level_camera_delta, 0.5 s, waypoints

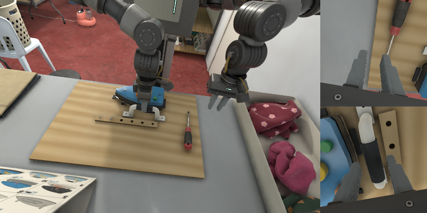R -8 488 429, 0 100 0, -6 0 -100, 39. L 244 403 371, 0 100 0, -98 0 18, 22. Camera 1367, 8 75 65, 99 -11 0

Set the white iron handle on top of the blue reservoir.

R500524500500500500500 L500500500500500500500
